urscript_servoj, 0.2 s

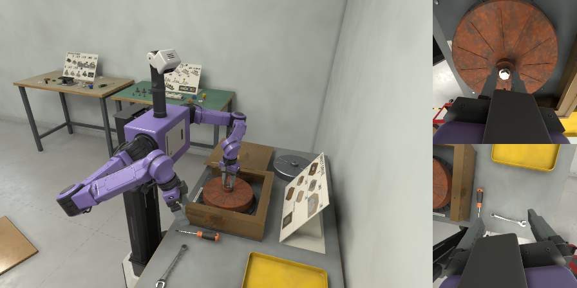R joints 126 107 83 128 -41 -118 39, 377 -408 277, 34 15 -93, 42 -91 0, 94. L joints 82 27 94 112 -60 -113 -160, 404 24 115, 0 0 -100, 98 -19 0, 32. Torso joints 741. Base. Camera 716 -1067 941, -29 83 -47, 94 35 3
servoj([2.1997, 1.8751, 1.4419, 2.2378, -0.7146, -2.0554, 0.6742]) # right
rq_move(0) # right
servoj([1.4241, 0.4782, 1.6406, 1.9495, -1.0425, -1.9802, -2.7878]) # left
rq_move(169) # left
set_torso([0.741])
set_base([0.000, 0.000, 0.0000])

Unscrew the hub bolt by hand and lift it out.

rq_move(255) # left
set_base([0.000, 0.000, -0.0001])
